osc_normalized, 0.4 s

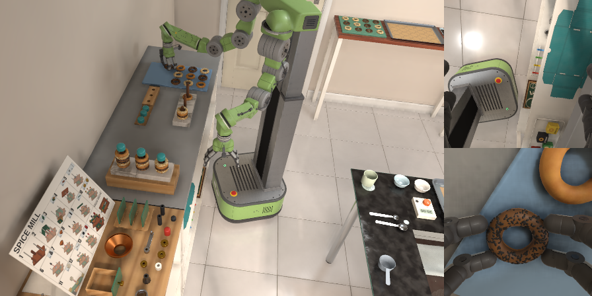R 477 -448 12, 0 0 -100, -30 95 0, 47, tips 19 -33 132, 18 30 131, -18 30 131, -18 -29 130. L 350 457 71, 0 0 -100, 97 -23 0, 126, tips 18 74 147, 18 -74 147, -18 -74 147, -18 74 147. Base. Camera 702 1594 1311, -21 -69 -70, -97 23 7

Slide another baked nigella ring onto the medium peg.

[0.000, 0.001, -0.006, 0.000, 0.000, 0.000, 0.35, 0.000, 0.020, -0.004, 0.000, 0.000, -0.002, 0.000, -0.014, -0.001, 0.000, -0.001, -0.001, 0.000, 0.000, 0.000, 0.000, 0.000, 0.000, -1.00, 0.000, 0.000, 0.000, 0.000, 0.000, 0.000, 0.000, 0.000, 0.000, 0.000, 0.000, 0.000, 0.000, 0.000, 0.000]
